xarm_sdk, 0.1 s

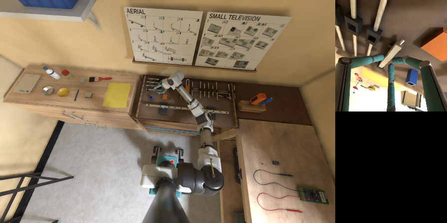R 702 171 35, 0 64 -77, -100 0 0, 17, tips 0 -27 199, 8 5 200, -8 5 200. Base. Camera 164 2 933, 36 4 -93, 10 -99 0
arm.set_servo_cartesian([701.6, 171.0, 35.5, 179.7, 40.1, -90.3])
arm.set_gripper_position(83)
arm.move_thumb(0.0, -26.6, 199.4)
arm.move_index(7.8, 4.7, 199.7)
arm.move_middle(-7.9, 4.7, 199.8)
base.move(0.0, 0.0, 0.0)

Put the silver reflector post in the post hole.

arm.set_servo_cartesian([701.9, 173.9, 27.8, 179.9, 40.0, -90.3])
arm.set_gripper_position(81)
arm.move_thumb(0.0, -26.7, 199.3)
arm.move_index(8.2, 5.0, 200.1)
arm.move_middle(-8.2, 5.0, 200.1)
base.move(0.0, 0.2, 0.0)
